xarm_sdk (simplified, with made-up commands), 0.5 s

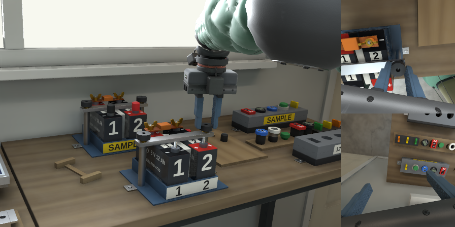R 661 -301 344, 0 0 -100, 0 100 0, 110. L 707 320 129, 0 0 -100, -63 -77 0, 28. Base. Camera 250 1044 400, 59 -76 -29, -78 -63 6
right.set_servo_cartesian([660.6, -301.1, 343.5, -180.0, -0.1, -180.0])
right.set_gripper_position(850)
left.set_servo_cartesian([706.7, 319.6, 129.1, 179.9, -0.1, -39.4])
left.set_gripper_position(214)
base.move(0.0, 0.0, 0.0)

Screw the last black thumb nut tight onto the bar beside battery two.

right.set_servo_cartesian([660.8, -300.8, 343.4, -179.9, -0.1, -180.0])
left.set_servo_cartesian([706.8, 320.0, 129.2, 179.9, 0.0, -36.9])
left.set_gripper_position(330)
